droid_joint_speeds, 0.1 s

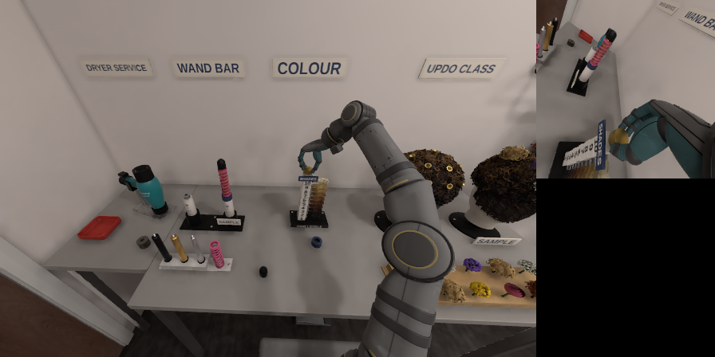R joints 40 40 76 49 -20 84 -37, 545 43 256, 0 -1 -100, 60 80 -1, 20, tips 13 22 104, 17 55 105, 3 55 104. Torso joints 346. Base. Camera 28 161 576, 82 3 -58, 3 -100 0

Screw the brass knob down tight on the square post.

[0.25, -0.76, -0.22, 0.69, -0.25, -0.62, 1.77, 0.94, 0.000, 0.000, 0.000, 0.000, 0.000, 0.000, 0.000, 0.000, 0.000, 0.001, 0.000, 0.000, 0.00]
